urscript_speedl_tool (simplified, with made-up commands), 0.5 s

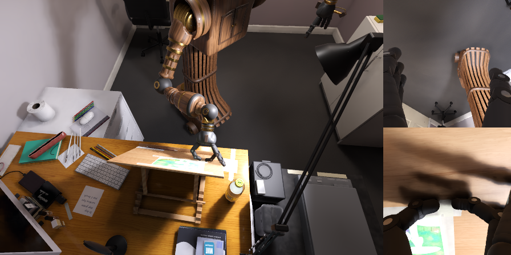R 30 872 346, -13 58 -80, 99 2 -15, 16, tips 0 -20 128, 23 94 136, 0 14 129, -23 94 136. L 668 667 1035, 0 100 0, -78 0 -63, 126, tips 0 76 145, 23 -74 147, 0 -74 147, -23 -74 147. Camera 1752, -3 85 52, 100 3 0

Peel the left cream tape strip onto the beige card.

right: speedl(in_tool([-0.005, 0.005, -0.004, 0.20, 0.01, 0.02]), a=5)
right: rq_move(255)
right: set_thumb([0.000, 0.008, 0.000])
right: set_index([0.000, -0.002, 0.000])
right: set_middle([0.000, -0.005, 0.001])
right: set_ring([0.000, 0.000, 0.000])
left: speedl(in_tool([0.000, 0.000, 0.000, 0.00, 0.00, 0.00]), a=5)
left: rq_move(0)
left: set_thumb([0.000, 0.000, 0.000])
left: set_index([0.000, 0.000, 0.000])
left: set_middle([0.000, 0.000, 0.000])
left: set_ring([0.000, 0.000, 0.000])
